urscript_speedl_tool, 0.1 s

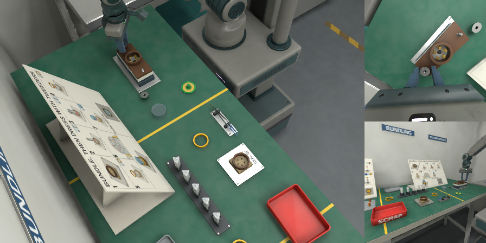R -234 907 823, -1 100 0, -15 0 -99, 31. Camera 980, -4 86 50, 100 5 0

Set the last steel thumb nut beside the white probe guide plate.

speedl(in_tool([-0.003, -0.004, -0.002, 0.00, 0.00, 1.95]), a=5)
rq_move(182)
